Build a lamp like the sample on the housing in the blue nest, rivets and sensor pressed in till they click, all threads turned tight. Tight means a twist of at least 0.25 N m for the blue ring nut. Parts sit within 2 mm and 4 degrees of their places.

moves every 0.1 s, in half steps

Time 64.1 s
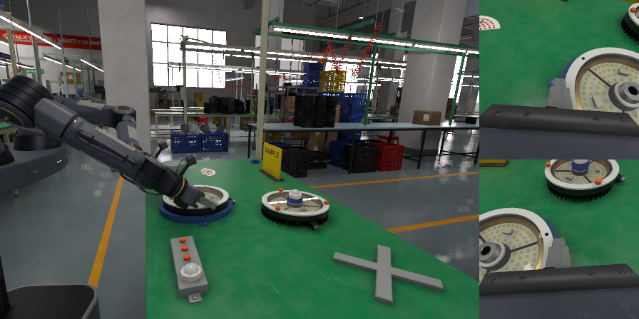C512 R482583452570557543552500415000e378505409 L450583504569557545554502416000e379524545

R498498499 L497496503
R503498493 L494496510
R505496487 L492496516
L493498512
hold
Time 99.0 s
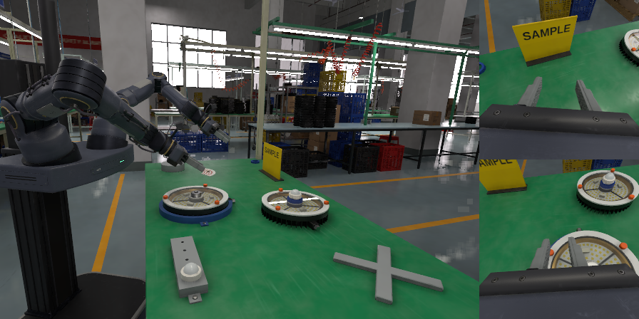C512 R467562493579556524529500404034e407493410 L490552582580559492490500401057e390483634

R477468393499514502500 L546526610499468502504
R477476393499514502500 L546528608500468500500e512538509
R477476393499514502504 L544528609502466501504e517540506
R478478395500514500500 L543526606502468501500
R479476393500514500500 L544526609500468500504
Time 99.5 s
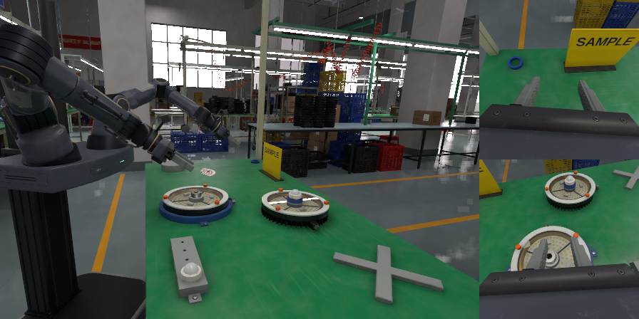C512 R462555466581557514517500401038e386481397 L502559610578560515518500402065e394491635

R480476391500514500500 L543528611500466500500
R479476393499514502504 L543526606500466500503
R477476393499516502500 L543526606500468500500
R478476395499514502500 L541526606500470500503
R477478397500514500500 L539536599500472500500e545550483
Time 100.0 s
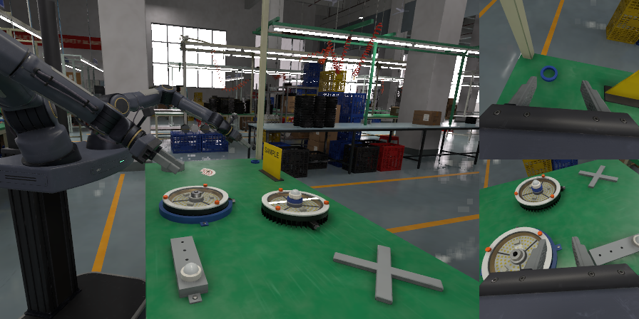C512 R457549438581558504504500400042e363469393 L514567639571561536546500411075e402499633

R479478400500514500500 L538546585500474500500e548564480
R482482418500512500500 L528552556500482500500
R488486442500508500503 L515546527
R491492467 L506530507
hold
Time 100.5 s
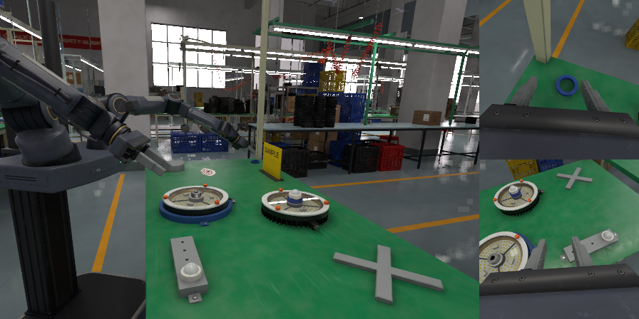C512 R454546420581559497496500400042e350463395 L520578652565561545557500418075e410512630

hold
R498498499 L498498499
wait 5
R500500500 L497496497
hold
hold
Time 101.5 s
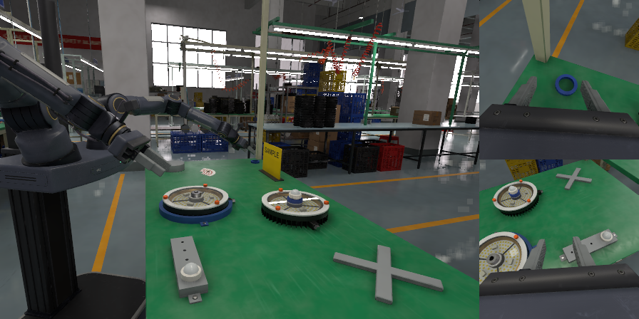C512 R454545420581559497496500400045e350463395 L520579652565561545557500418075e410512630

hold
L513512501500500500495
L527526502499500502489
R497500501 L539542500
L538546502500500500488
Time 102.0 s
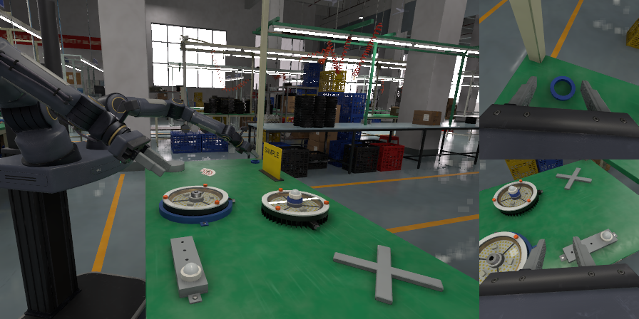C512 R454545420581559497496500400045e350463395 L525584652565562544557500418075e415517626

L528544500
L519538501
L508522501
hold
hold
L498498499500500500481
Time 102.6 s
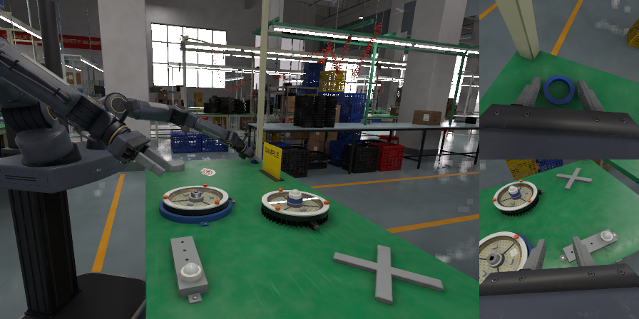C512 R453545420581559497496500400045e350463395 L530592653565562545557500418063e420524620

L498498499
hold
hold
hold
hold
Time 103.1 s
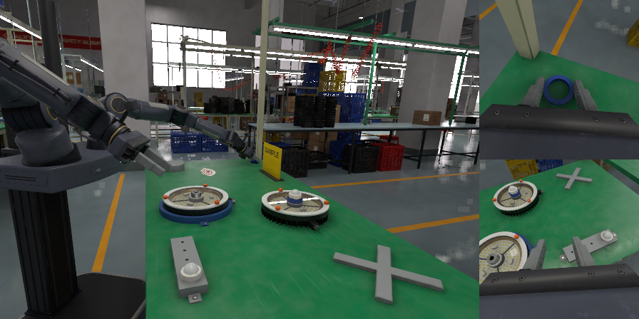C512 R454546420581559497496500400045e350463395 L530592653565562545557500418050e420524620

hold
L498496499500500500492
hold
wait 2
L487480491
L473458481
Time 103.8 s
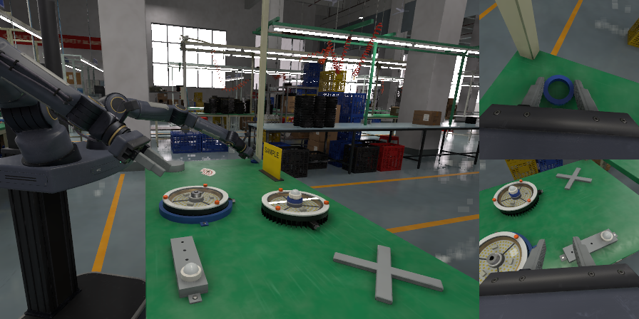C512 R454546420581559497496500400045e350463395 L530592652565562545557500418050e419523621

L458432469500502500500
L449422455500504500500
L446430430500508500500
L447448409500512500500e463448524
L454470392499518502500e472472517
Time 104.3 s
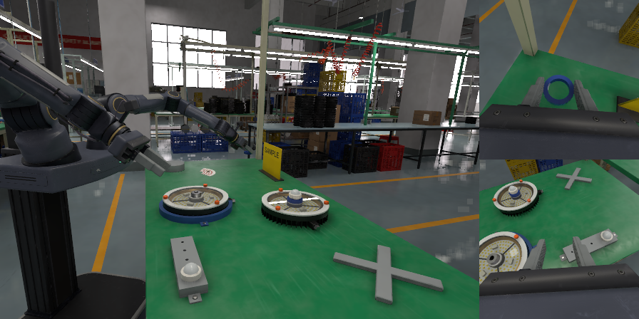C512 R453545420581559497496500400045e350463395 L519576640567561542553500415050e409506630

L460484382499520502500e484482509
L462492381500522500500
L461492378500522500500
L460492382500522500500
R498498499 L461490380500522500500
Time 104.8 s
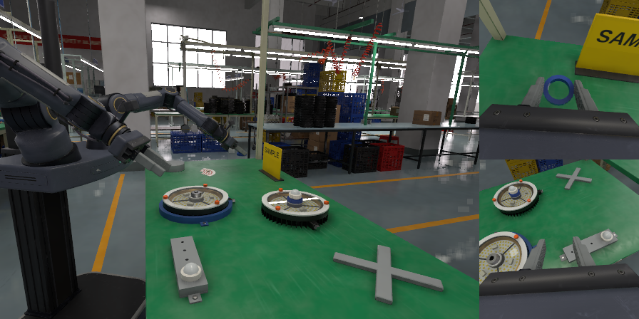C512 R454546420581559497496500400045e351463394 L507572607574562528535501406050e406502631

L462492382500520500500
L462492382498520499500e520504486
L460492382498522499500e524510483
L460492382500522500500e529510479
L459492379500522500500e535508475
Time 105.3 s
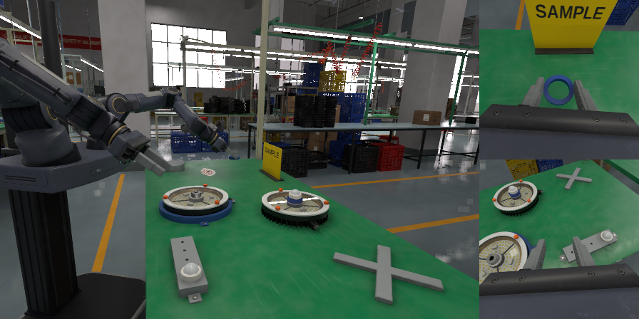C512 R454545420581559497496500400045e350463395 L498570576578561514517500401050e411503628

L460490382500520500500e539508470
L462490382500522500500e545508462
L460492382499522502500e546512458
L460492382500522500500
L458494381500520500500
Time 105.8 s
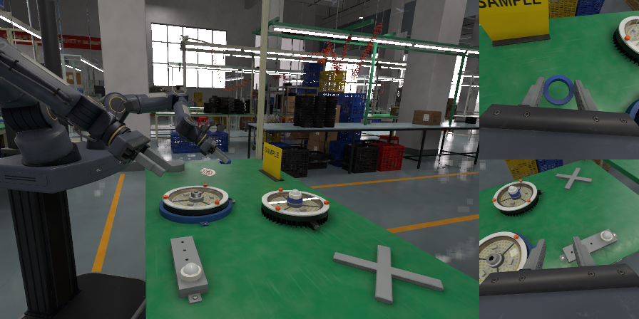C512 R454546420581559497496500400045e350463395 L488568546579562499498500400050e423506618

L459490379500522500500
L458492381499522502500
L458492385500522500500
L459492384500520500500e546518425
L458490381498522499500
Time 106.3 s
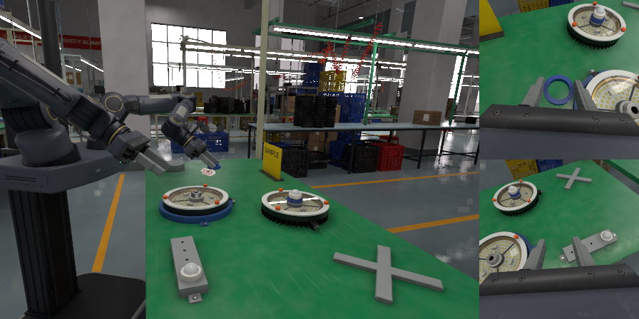C512 R454546420581559497496500400045e350463395 L478566514577562484479501402050e436509599

L459490384498520499500
L458490385500522500500
L458494385500522500500
L461504389500520500500
L467520402500518500500e516528418
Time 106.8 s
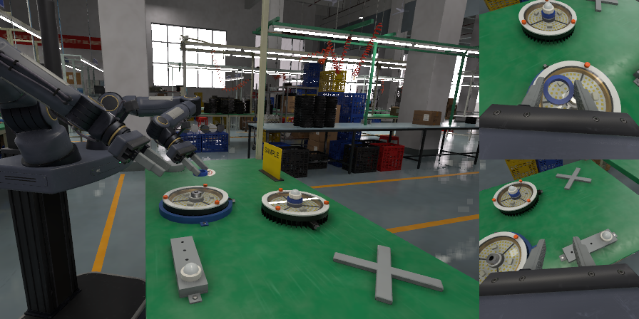C512 R454546419581559497496500400045e350463395 L469565487573562471463500407050e444511576

L482536435
L497540473498504499500
L502528494
L501510503
hold
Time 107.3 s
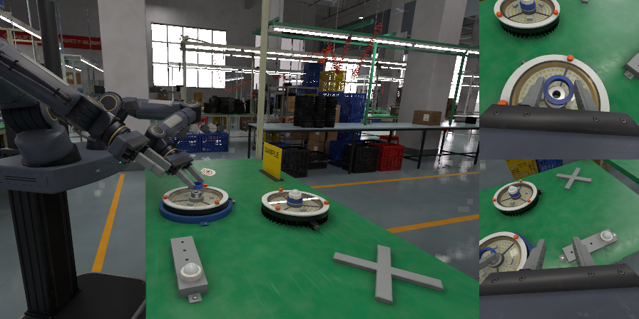C512 R454546419581559497496500400045e350463395 L466573475571562466457500410050e445517568

hold
hold
hold
L499498504
L500498504
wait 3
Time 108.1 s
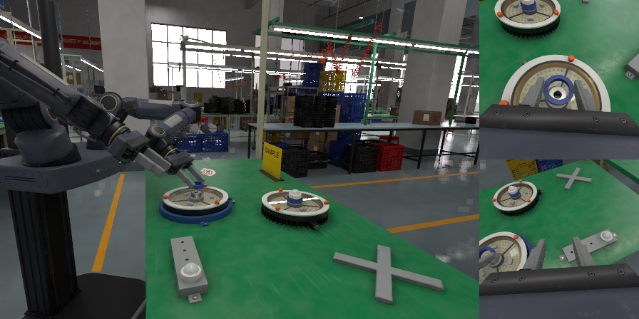C512 R454546419581559497496500400045e350463395 L466573476571562466457500410050e445517569

L497506503
L496512505
L497516503
L497516503
L497516501
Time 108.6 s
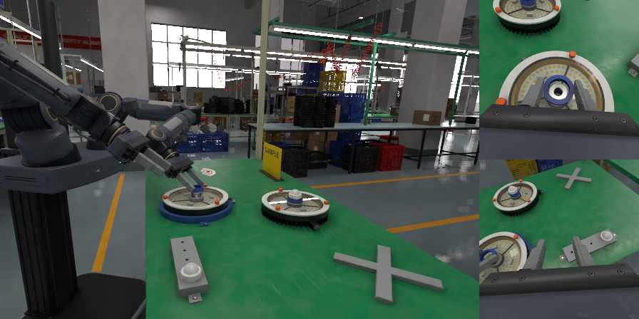C512 R454546419581559497496500400045e350463395 L466576476571562466457500410050e445519569

L499512502
L499510502
L499508502
L499506502
hold
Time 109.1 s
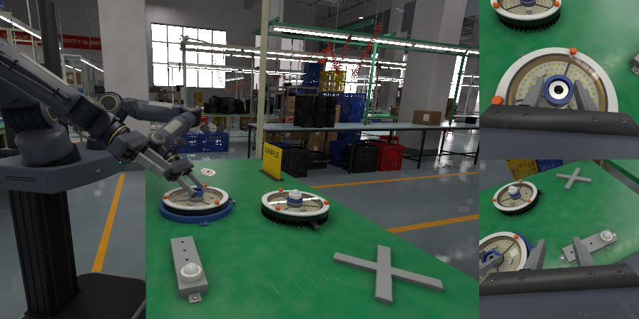C512 R454546419581559497496500400045e350463395 L466579476571562466457500410050e445521568

hold
L499498502500500500513
hold
hold
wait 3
L497498501501500503500
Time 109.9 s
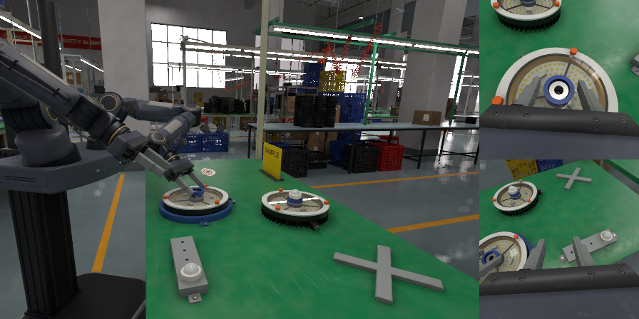C512 R454546419581559497496500400045e350463395 L466579476571562466457500410063e445521568

L497500503506500513500
L497500503511500526500
L497498503519500539500
L497498503524500550500e504462484
L495500502526500555500
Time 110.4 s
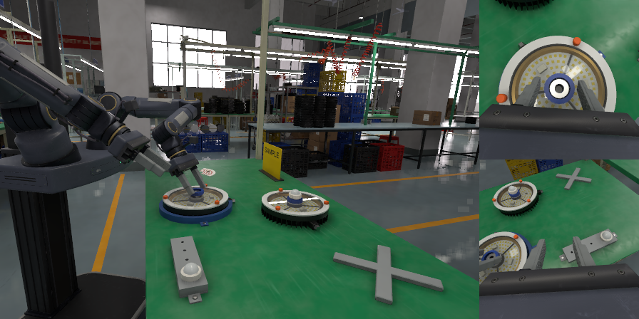C512 R454545419581559497496500400045e350463395 L466579476548584477457500410063e445514567

L492502505527500558500
L490504505528500556500e501502458
L490504505525500552500
L490506505521500547500
L492504503515502534482
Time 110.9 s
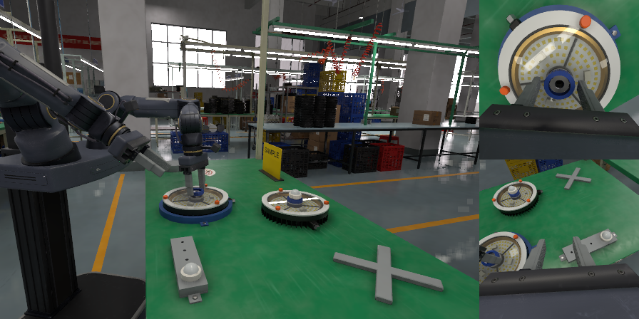C512 R454546419581559497496500400045e351463394 L464580477505600497457500410063e445513556

L492502503510502519500
L497500503
hold
hold
hold
L499498502500506500493
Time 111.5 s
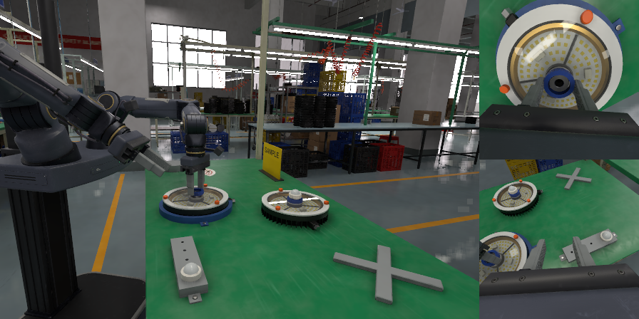C512 R454546419581559497496500400045e351463394 L464580477500600500456500410050e445514553

L499498502500540500500
L499500502500580500500
L499500502500602500500e499504502
L499500502498606499500
L499500502498608499500
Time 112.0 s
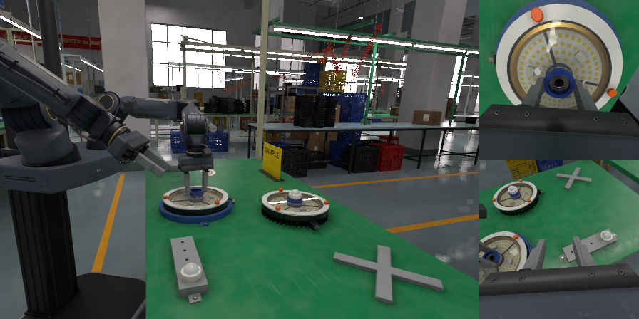C512 R454546419581559497496500400045e350463395 L464581477500600500407500464050e445514553

L497500501500606500500
L497500501500606500500e500506496
L497500501500608500504
L497500501499608502500
L497500501499606502500e499508502
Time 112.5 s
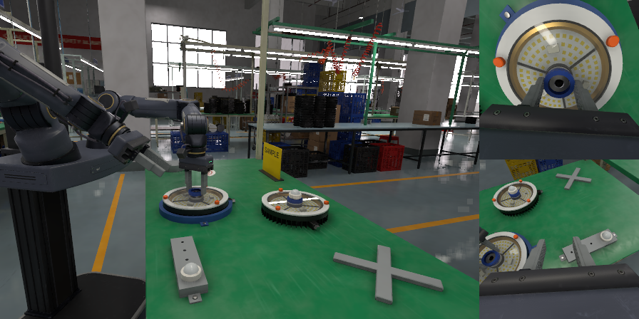C512 R454546419581559497496500400045e351463394 L464581477500600500416500554050e445514553

L497500501500608500500
L497500501500606500500
L497500501500606500500
L497500503499606502500
L497500503499606502500e500506500
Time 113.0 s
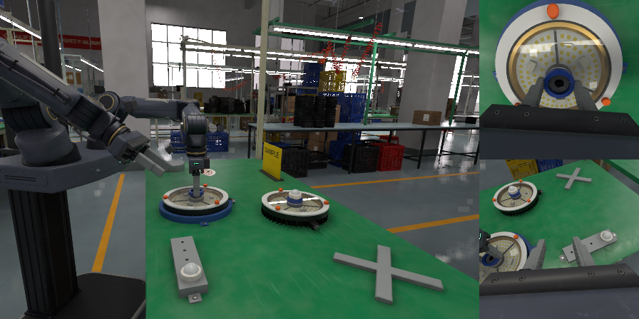C512 R454546419581559497496500400045e350463395 L464581477500600500485500599050e445514553

L497500503500606500500
L497500503500608500500
L497498503500600500500
L497498503500566500500
hold
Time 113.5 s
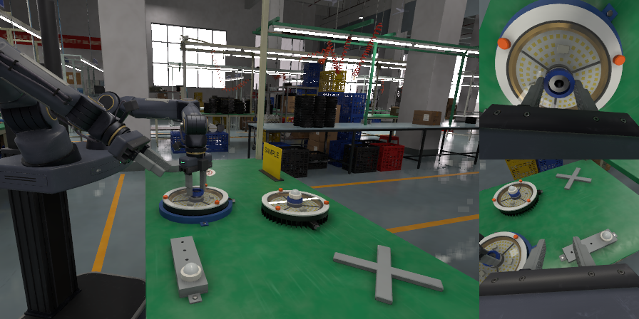C512 R454546419581559497496500400045e350463395 L464581477500600500564500577050e445514553

hold
hold
L499498502500500500500
hold
hold
hold
L499498502500500500513
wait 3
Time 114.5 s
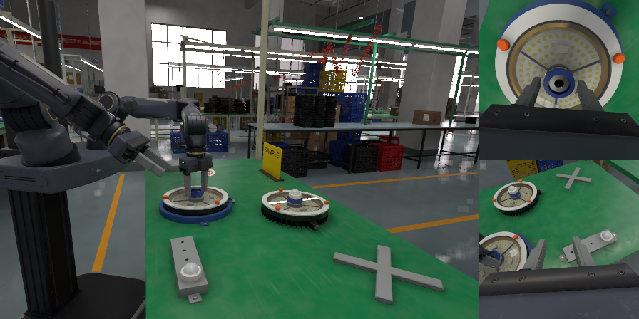C512 R454546419581559497496500400045e350463395 L464581477500600500565500576063e445514553

hold
hold
L497498503500482500500
L496498505500442500500
L496500505500406500500
L499500504500390500500
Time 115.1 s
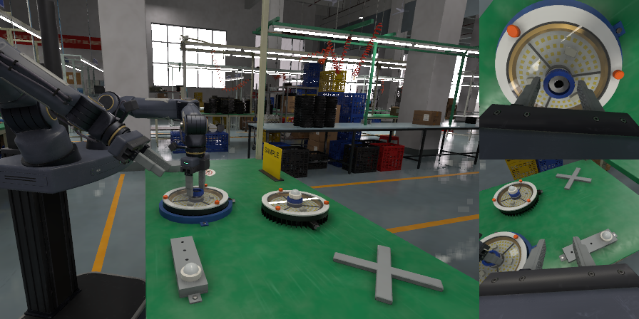C512 R454546419581559497496500400045e350463395 L464581477500600500533500594063e445513553

L499498502500388500500e498504499
L499498502500388500500
L497498501500386500500
L497498501498386499500
L497498501498386499500e501500503
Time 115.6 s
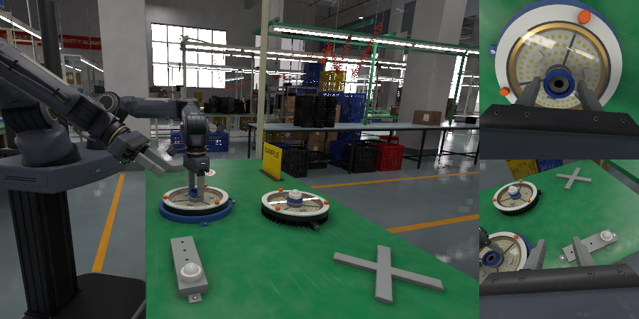C512 R454546419581559497496500400045e350463395 L464581477500600500438500579063e445513553

L499500504500386500500
L499498502500388500500
L499498502500388500500e500502500
L499498502500388500500
L499500504500388500500
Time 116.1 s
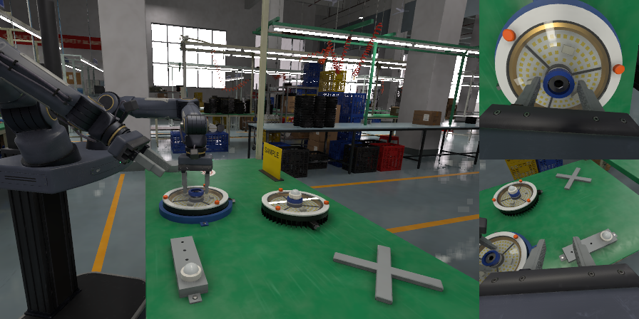C512 R454546419581559497496500400045e350463395 L464581477500600500400500490063e445513553

L499498502500386500500
L497498501500388500500e500502500
L497498501500386500500
L497498503500386500500
L499498502500386500500
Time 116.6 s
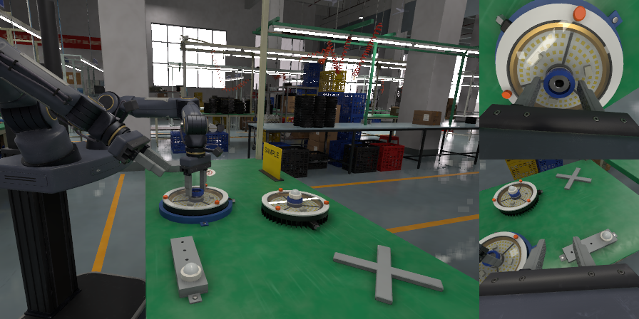C512 R454546419581559497496500400045e350463395 L464581477500600500455500410063e445512553

L499498502500386500500e500502500
L499498502500386500500
L497500503500388500500
L497498501500386500500
L499498502500386500500e500496494
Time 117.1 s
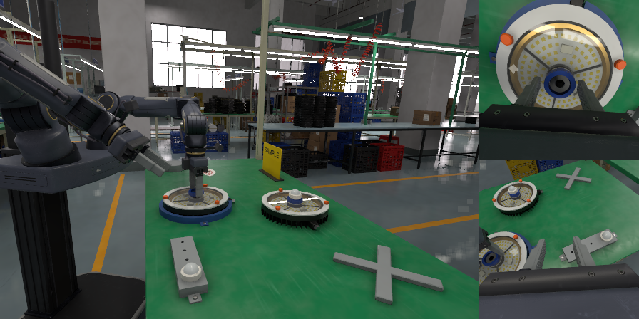C512 R454546419581559497496500400045e350463395 L464581477500600500552500415063e445511553

L501498503500386500500
L499498504500386500500e501502498
L497498501500404500482
L497500501500444500500
hold
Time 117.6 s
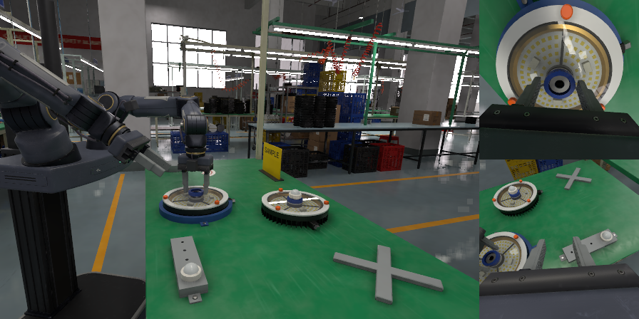C512 R454546419581559497496500400045e350463395 L464581477500600500598500481054e445511553

L499498502500498500500
hold
hold
L497498503500516500493
L497498503500558500500
L497498503500596500504
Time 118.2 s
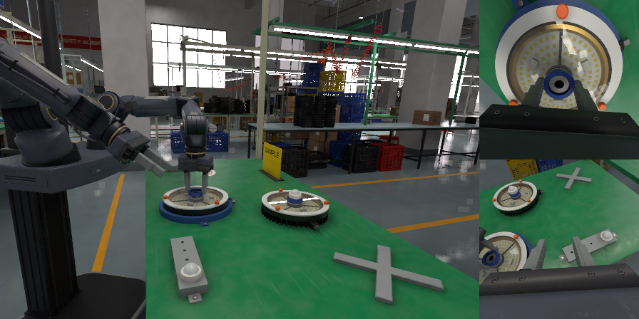C512 R454546419581559497496500400045e350463395 L464581477500600500594500467050e445510553

L497498503500612500500e501510498
L497498503500616500500
L497498503500614500500
L497498503500616500500
L497498503500616500500
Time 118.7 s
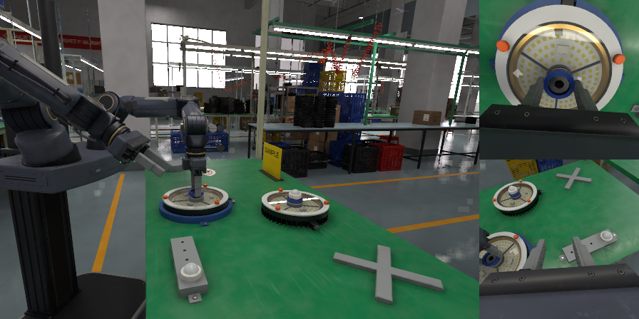C512 R454546419581559497496500400045e350463395 L464581477500600500524500403050e445511553

L497498503500616500500e501510498
L497498503500616500500
L497498503500616500500
L497498503500616500500
L497498503500614500500
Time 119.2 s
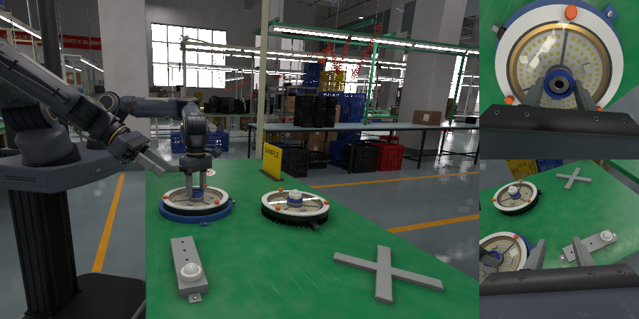C512 R454546419581559497496500400045e350463395 L464581477500600500431500428050e445512553

L497498503500616500500e501508498
L497498503500614500500
L497498503500612500500
L499498504500616500500
L499498504500616500500e502504501
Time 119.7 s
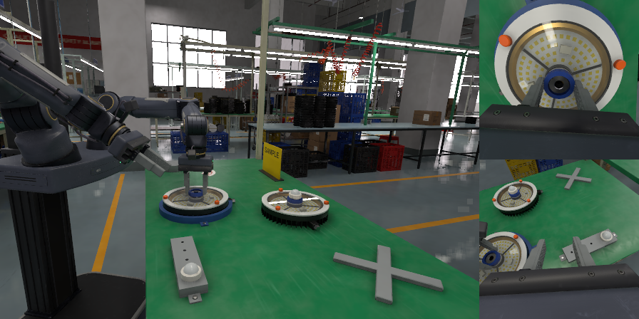C512 R454546419581559497496500400045e350463395 L464581477500600500400500509050e445513553

L499498504500618500500
L499498504500614500500
L499498504498614499500e500506500
L499498504498614499500
L499498504498614499500
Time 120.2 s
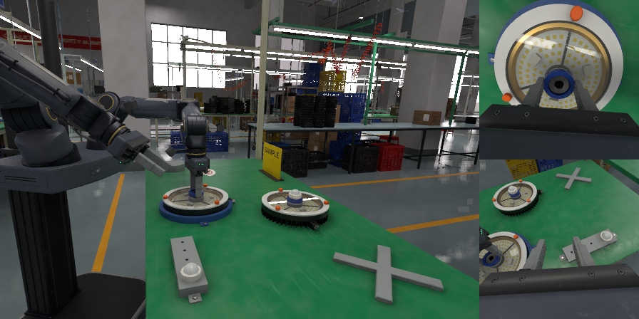C512 R454546419581559497496500400045e350463395 L464582477500600500466500594050e445514553

L499498504498612499500
L499498504500614500500e499506502
L499498504500614500500
L499498504499596502500
L497498503500554500500
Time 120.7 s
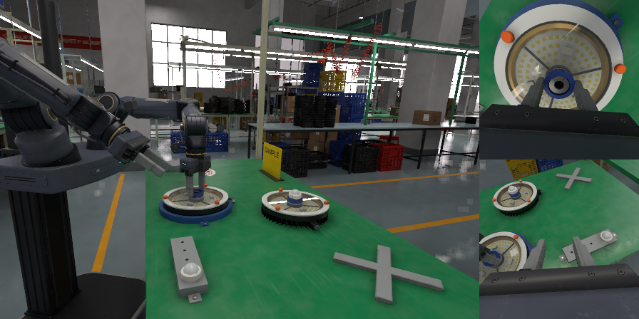C512 R454546419581559497496500400045e350463395 L464582477500600500558500582050e445514553

L499498504500520500500
hold
hold
L499498504499498502513
hold
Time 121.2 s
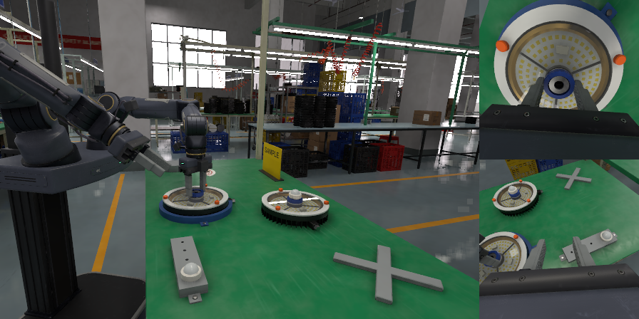C512 R454546419581559497496500400045e350463395 L464582477500600500565500576050e445514553

hold
hold
hold
hold
hold
L497498501
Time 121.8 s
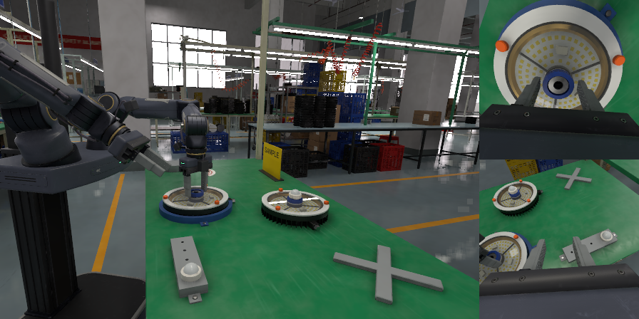C512 R454546419581559497496500400045e350463395 L464582477500600500564500577063e445514553

L497498501500484500500
L497498501500442500500
L497498501500406500500e499500502
L499498502500390500500
L499498502500388500500e498502499
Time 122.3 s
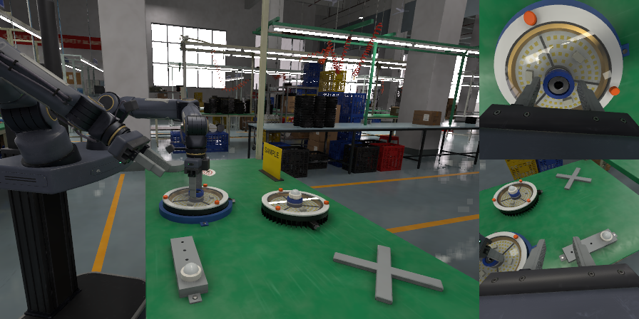C512 R454546419581559497496500400045e350463395 L464582477499600500504500600063e445514553

L499498502501388498500
L497500501500386500500
L497498501500388500500e499504497
L499498502500388500500
L499498504500388500500
